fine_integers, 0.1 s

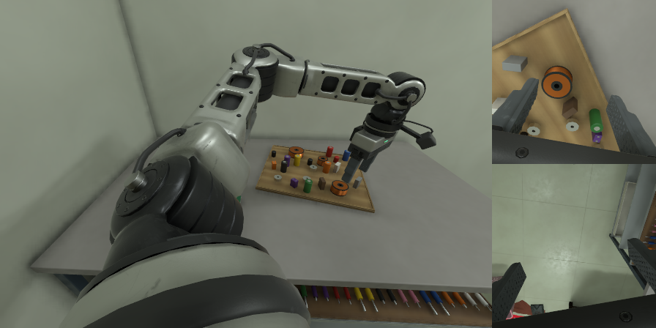R 353 -196 374, 0 0 -100, 0 100 0, 110. L 470 384 110, -3 9 -100, -96 -29 0, 74. Base. Head 72 33. Camera 68 85 405, 26 79 -55, 95 -31 0
35273,-19602,37396,-3,31409,10,11000,47035,38403,11037,-24839,18345,1193,7400,0,0,0,12557,5823

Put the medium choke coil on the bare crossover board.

35261,-19615,37418,-7,31415,9,11000,47885,41275,8635,-26406,15824,1345,7400,-3,-3,0,12548,5825
